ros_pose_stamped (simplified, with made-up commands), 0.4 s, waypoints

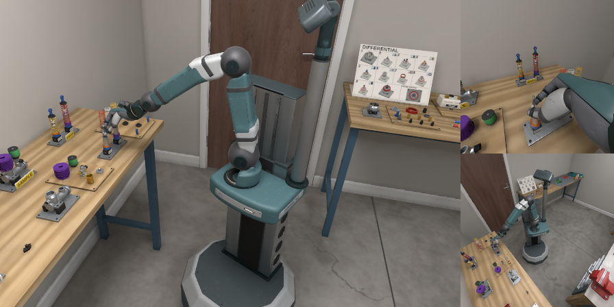R 302 -485 99, 64 -22 -74, -33 -94 0, 1, tips 15 36 124, 16 60 125, 7 44 68. Base. Camera 968 582 790, -68 -49 -54, -61 79 6
pose: {position: {x: 0.3025, y: -0.4848, z: 0.0988}, orientation: {x: 0.919, y: -0.155, z: 0.356, w: 0.060}}
gripper: {position: 0.0006}
thumb: {thumb_x: 0.0155, thumb_y: 0.0364, thumb_z: 0.1243}
index: {index_x: 0.0156, index_y: 0.0602, index_z: 0.1253}
middle: {middle_x: 0.0066, middle_y: 0.0439, middle_z: 0.0680}
base: {forward: 0.0000, left: 0.0000, turn_left: 0.000}

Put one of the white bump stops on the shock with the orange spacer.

pose: {position: {x: 0.3024, y: -0.4848, z: 0.0990}, orientation: {x: 0.919, y: -0.155, z: 0.356, w: 0.060}}
gripper: {position: 0.0092}
thumb: {thumb_x: 0.0153, thumb_y: 0.0306, thumb_z: 0.1245}
index: {index_x: 0.0154, index_y: 0.0660, index_z: 0.1255}
middle: {middle_x: 0.0066, middle_y: 0.0438, middle_z: 0.0686}
